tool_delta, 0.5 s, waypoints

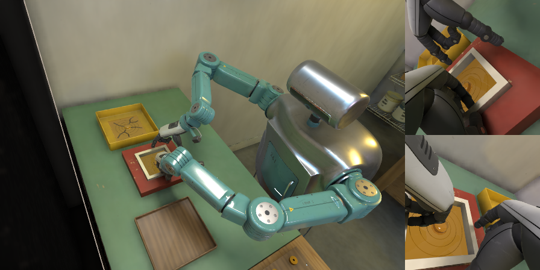R -20 721 672, 0 100 -1, -99 0 12, 71, tips 16 -12 123, 16 104 124, 6 43 74. L -20 758 574, -1 100 -1, 51 0 -86, 0, tips 18 -35 106, 18 -57 108, 6 -35 74. Base. Camera 782, 11 68 73, 99 -16 0

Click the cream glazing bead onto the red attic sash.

R500500489500500500501t500500501i500502500m500500500 L500500499500500500500t502485491i504516490m500500500 B500500500
